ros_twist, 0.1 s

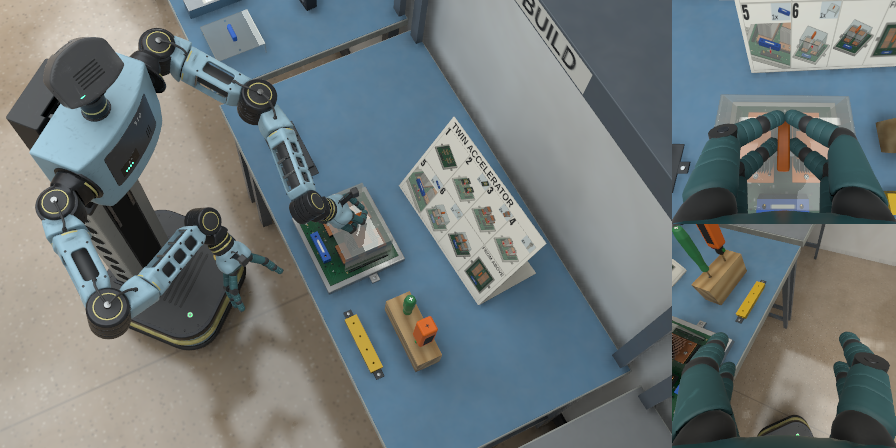R 509 -172 1070, 66 -25 -71, -35 -94 0, 112, tips 19 -66 131, 19 66 131, -19 66 131, -19 -66 132. L 659 135 1004, 43 47 -77, 74 -67 0, 0, tips 19 8 128, 19 -7 126, -19 -12 130, -19 12 130. Base. Camera 951 -698 2907, -16 38 -91, 93 38 -1

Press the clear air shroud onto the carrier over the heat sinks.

right_twist: {linear: {x: 0.000, y: 0.000, z: 0.000}, angular: {x: 0.00, y: 0.00, z: 0.00}}
right_gripper: {position: 0.112}
right_thumb: {thumb_x: 0.000, thumb_y: 0.000, thumb_z: 0.000}
right_index: {index_x: 0.000, index_y: 0.000, index_z: 0.000}
right_middle: {middle_x: 0.000, middle_y: 0.000, middle_z: 0.000}
right_ring: {ring_x: 0.000, ring_y: 0.000, ring_z: 0.000}
left_twist: {linear: {x: 0.000, y: 0.000, z: 0.000}, angular: {x: 0.00, y: 0.00, z: 0.00}}
left_gripper: {position: 0.000}
left_thumb: {thumb_x: 0.000, thumb_y: 0.134, thumb_z: 0.112}
left_index: {index_x: 0.000, index_y: -0.165, index_z: 0.181}
left_middle: {middle_x: 0.000, middle_y: -0.135, middle_z: 0.171}
left_ring: {ring_x: 0.000, ring_y: 0.134, ring_z: 0.172}
cmd_vel: {linear: {x: 0.000, y: 0.000}, angular: {z: 0.00}}
